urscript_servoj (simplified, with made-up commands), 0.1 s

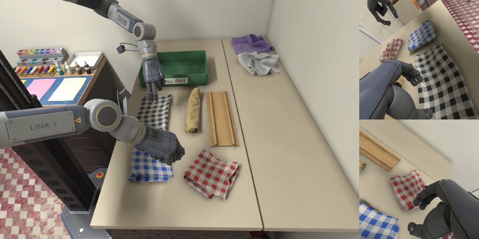R joints 65 75 -114 96 45 -38 53, 512 -251 127, -1 10 -99, 100 6 -1, 32, tips 15 23 125, 24 70 126, 6 70 125, -10 41 66, -22 40 59. L joints 55 55 -103 92 78 -50 -43, 428 93 91, 2 0 -100, -24 97 0, 54, tips 15 -13 125, 23 -82 125, 6 -81 125, -10 -40 66, -21 -39 59. Torso joints 807. Base. Camera 602 -631 641, -8 71 -70, 100 4 -7
right: servoj([1.1298, 1.3165, -1.9837, 1.6806, 0.7925, -0.6604, 0.9264])
right: rq_move(169)
right: set_thumb([0.015, 0.023, 0.125])
right: set_index([0.024, 0.070, 0.126])
right: set_middle([0.006, 0.070, 0.125])
right: set_ring([-0.010, 0.041, 0.066])
right: set_little([-0.022, 0.040, 0.059])
left: servoj([0.9608, 0.9663, -1.7944, 1.6109, 1.3591, -0.8770, -0.7459])
left: rq_move(112)
left: set_thumb([0.015, -0.013, 0.125])
left: set_index([0.023, -0.082, 0.125])
left: set_middle([0.006, -0.081, 0.125])
left: set_ring([-0.010, -0.040, 0.066])
left: set_little([-0.021, -0.039, 0.059])
set_torso([0.807])
set_base([0.000, 0.000, 0.0000])

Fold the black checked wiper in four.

right: servoj([1.1296, 1.3151, -1.9845, 1.6790, 0.7915, -0.6593, 0.9262])
right: rq_move(170)
right: set_thumb([0.015, 0.022, 0.124])
right: set_middle([0.006, 0.071, 0.126])
right: set_little([-0.021, 0.040, 0.059])
left: servoj([0.9210, 0.9556, -1.7995, 1.5715, 1.3896, -0.8620, -0.8011])
left: rq_move(101)
left: set_thumb([0.015, -0.010, 0.125])
left: set_index([0.023, -0.084, 0.125])
left: set_middle([0.006, -0.083, 0.125])
left: set_ring([-0.010, -0.040, 0.065])
